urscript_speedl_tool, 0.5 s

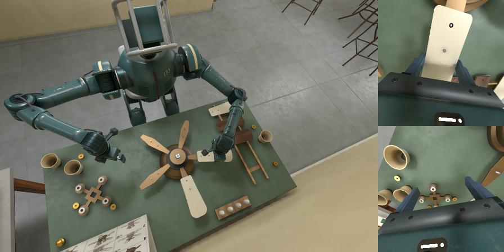R -271 828 214, 0 100 0, 98 0 -21, 110. L 239 924 266, 0 100 0, -9 0 100, 70. Base. Camera 1024, 10 90 43, 99 -11 0

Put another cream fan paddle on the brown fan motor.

speedl(in_tool([0.000, 0.000, 0.000, 0.00, 0.00, 0.00]), a=5) # right
rq_move(0) # right
speedl(in_tool([-0.001, 0.000, 0.008, 0.00, 0.00, 0.00]), a=5) # left
rq_move(57) # left
set_base([0.000, 0.000, 0.000])
